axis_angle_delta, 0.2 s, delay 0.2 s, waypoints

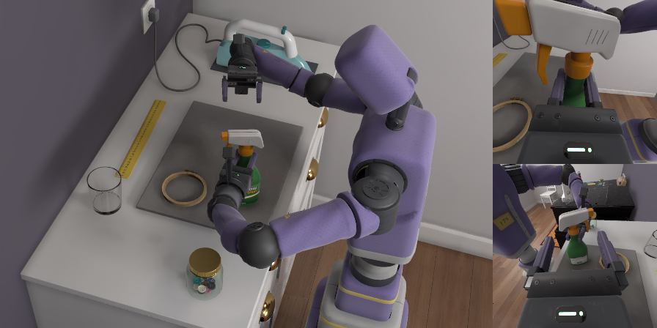R 399 -124 1083, -29 96 -2, 96 29 0, 68. L 354 -20 997, 0 -100 0, -100 0 2, 28. Camera 78 1149 2181, 16 -69 -71, -96 -28 6

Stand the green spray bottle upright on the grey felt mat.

right position: 0.0 0.0 0.0; rotation: 0.87 -0.15 -0.48 0.4
left position: 0.0 0.0 0.0; rotation: -0.96 -0.26 0.00 0.2; gripper: 4.6
